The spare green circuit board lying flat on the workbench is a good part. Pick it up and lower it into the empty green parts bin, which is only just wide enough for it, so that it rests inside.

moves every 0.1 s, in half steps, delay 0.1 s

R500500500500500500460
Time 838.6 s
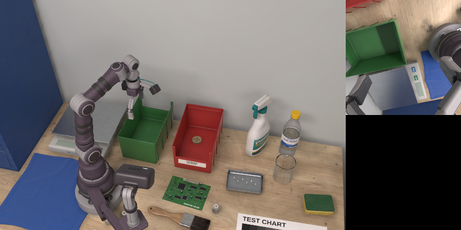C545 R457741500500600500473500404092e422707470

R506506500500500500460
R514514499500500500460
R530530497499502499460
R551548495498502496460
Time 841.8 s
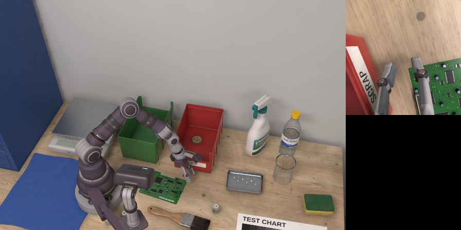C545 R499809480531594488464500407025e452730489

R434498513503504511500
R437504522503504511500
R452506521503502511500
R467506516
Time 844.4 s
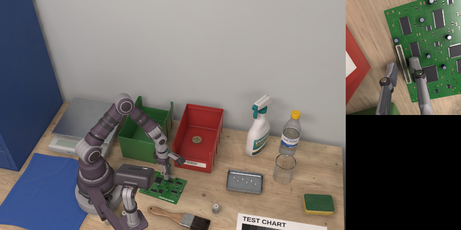C545 R480813486511599496461500408015e449726490

hold
hold
hold
R500498500
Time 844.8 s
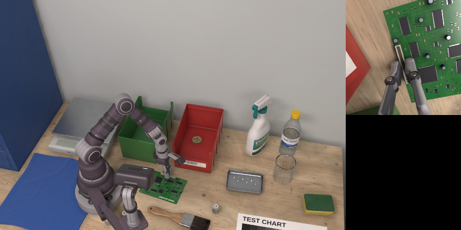C545 R480813486511599496461500408006e449726490

R500496500
R499488499
R500478497
R498468496
R498462493
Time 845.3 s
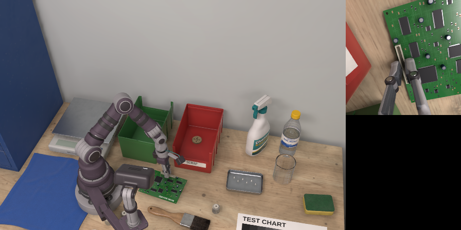C545 R480812486511599496461500408006e448725489

R497464492
R495472493
R498484496
R499492499
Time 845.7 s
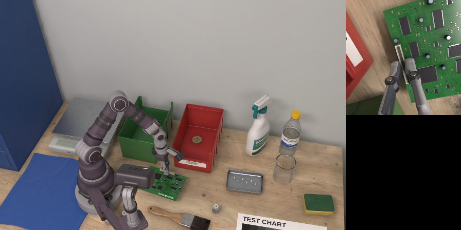C545 R479806485512599496461501408006e445721487

hold
R500498500
hold
hold
R500490500499498501500
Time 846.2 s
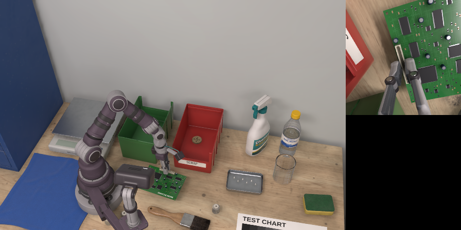C545 R479805485511599496461500408006e444720487

R499478501499496501500
R497454506500490500500
R495434509500482500500
R491406516501472501500
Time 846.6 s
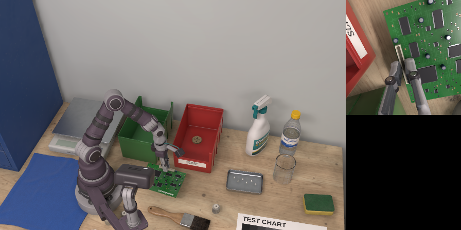C545 R479800485511599496465500406006e442718486

R488390522501462501500
R485390529503456503500
R482404535503452503500
R477434544503450503500
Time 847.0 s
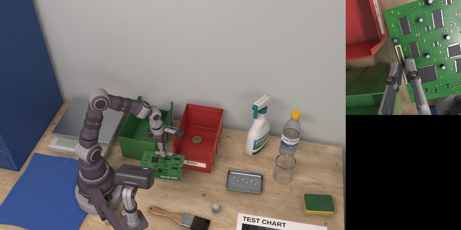C545 R477782489511599499486501401006e433711479

R473462551503450503500
R469482555504450501500
R468492557504452501500
R468496560504452501500
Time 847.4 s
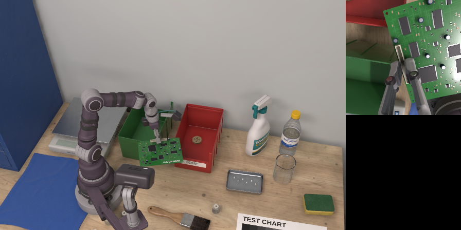C545 R472775498510599505516503401006e428709476

R468496560503452503500
R468496560503452503500
R466496558503452503500
R468498560504452501500
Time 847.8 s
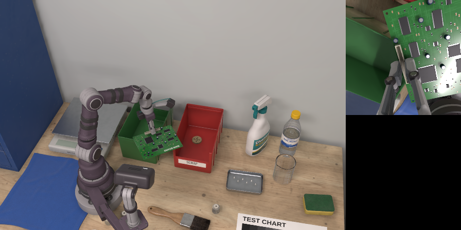C545 R466774508506599509543505410006e427709478

R468498560504452501500
R468496560504452501500
R466496558503452503500
R468496557503452503500
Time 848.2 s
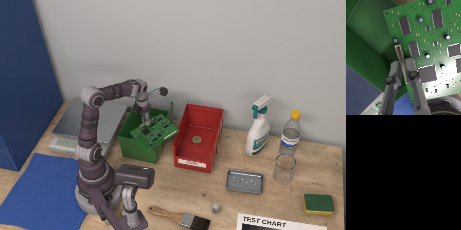C545 R461774519502599512567507427006e428710481

R469496558504452501500
R469496558504452501500
R469498558504452501500
R472500552503456500500
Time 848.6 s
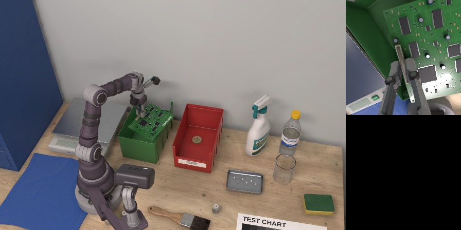C545 R455773529497599514586509449006e429712486

R475502545503464500500
R481502534503474500500
R488504522501482501500
R495502512
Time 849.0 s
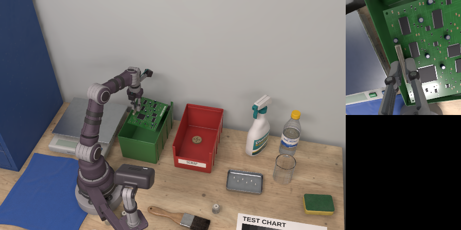C545 R451774536494599514594510469006e430715490

hold
hold
hold
R500508503e493504510
R500520506e492508517
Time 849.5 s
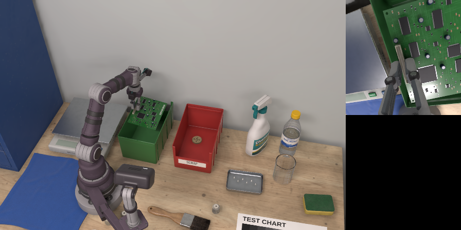C545 R450774537493599514595511471006e431716491

R500544506e491514525
R500564503
R500578500
R500582500
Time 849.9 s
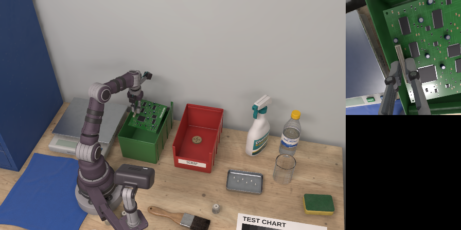C545 R450781538493599514595511471006e430718495

R500582500
R500582500
R500582500
R500578500
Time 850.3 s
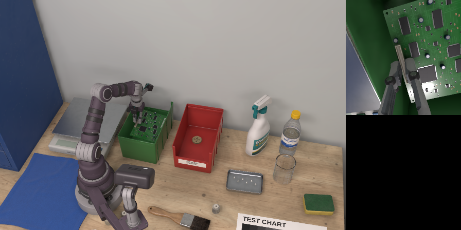C545 R450795538493599514595511471006e430723500

R501564499
R501548499
R501534499
R500526500
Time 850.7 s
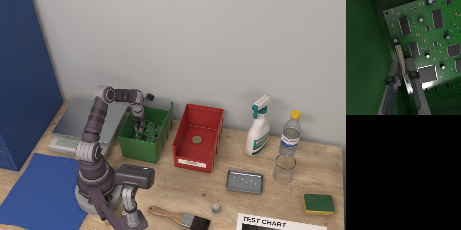C545 R450807538493599514595511471006e431730505

R500520500
R500516500
R500510500e495512509
R500506500
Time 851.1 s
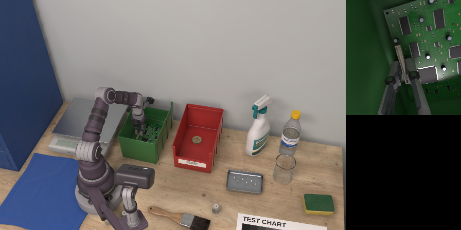C545 R450811538494599514595510471007e431732507

hold
hold
hold
R500502500501500501510
R500502500501500501509
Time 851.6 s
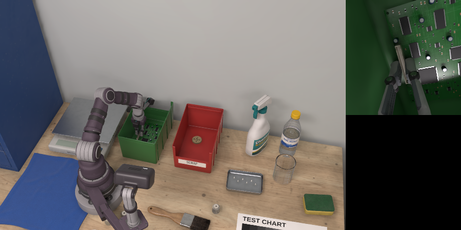C545 R450812538494599514595510471006e430733507

hold
hold
hold
hold
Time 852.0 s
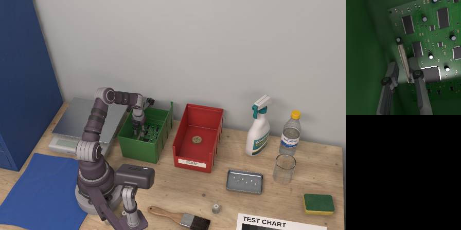C545 R450812538494599515595511471015e430733507

R500500500
R500490500
R500478500
R501452499499500499500
R506430497
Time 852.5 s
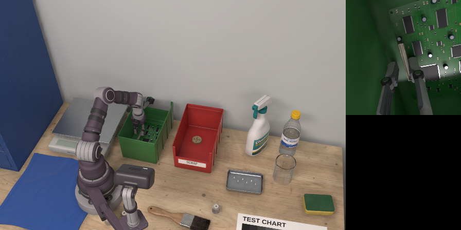C545 R450810538494599515595511471016e430732507

R514406494498500496500
R522394490498500493500
R528386487498500490500
R529386486497500489524
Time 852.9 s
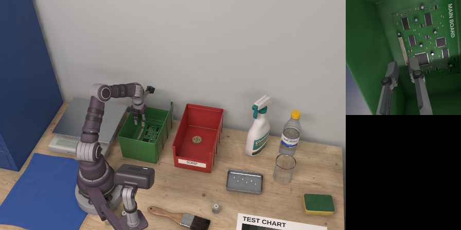C545 R453794537497599514595507471016e429724502

R528392487495500490500
R523404489497500492540
R519428490497500494540
R514452494498500496540
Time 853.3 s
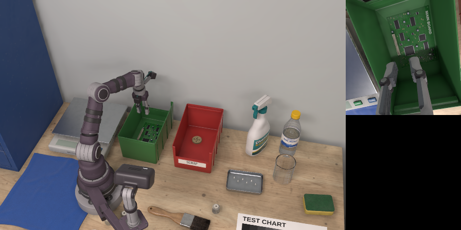C545 R457777535502599512596502471020e429718495

R508476497498500496540
R503490500499500499540
R500496500500500500540
R500500500500500500539
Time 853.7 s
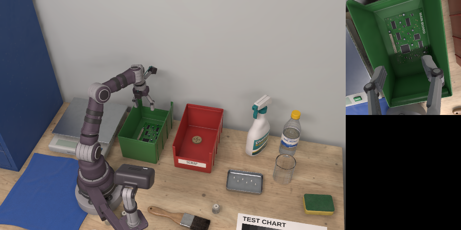C545 R459771534504599511596500471057e430717493

hold
hold
hold
hold
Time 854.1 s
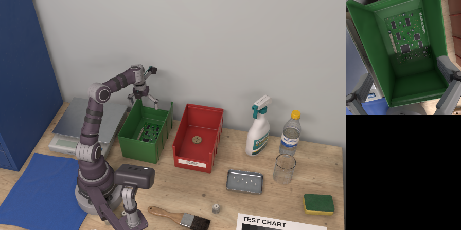C545 R459771534504599512596500471091e430717493

hold
hold
hold
hold
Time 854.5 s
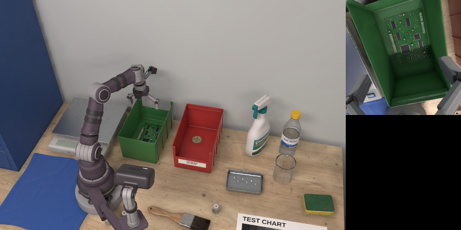C545 R459771534504599512596500471092e430717493

hold
hold
hold
hold
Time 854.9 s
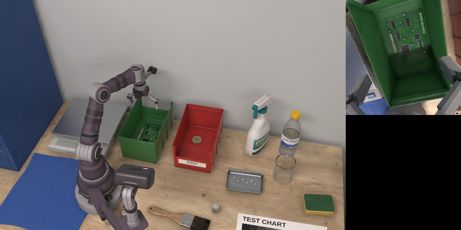C545 R459771534504599512596500471092e430717493

done
